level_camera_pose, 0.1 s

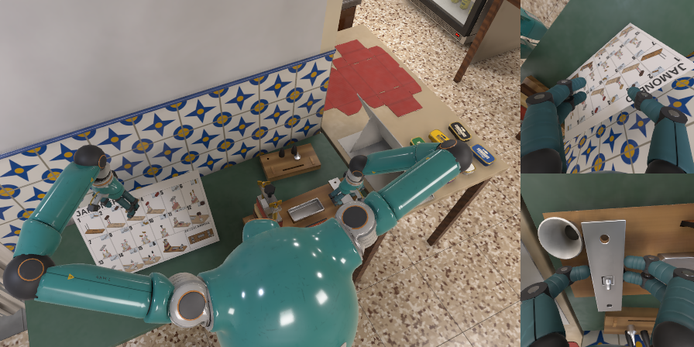R 310 1273 771, -4 100 7, -91 -1 -41, 42, tips 0 -30 129, 12 28 130, -12 28 131. L -422 994 576, 0 100 0, -95 0 32, 59, tips 0 39 145, 12 -38 147, -12 -38 147. Base. Camera 1336, -1 82 57, 100 1 0
R577818443496600507409499459042t500500500i500500500m500500500 L395749394500600500405500532059t500500500i500500500m500500500 B500500500

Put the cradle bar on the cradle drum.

R577818443496600507409499459054t500494503i500506503m500507503 L395749394500600500405500532060t500501500i500499500
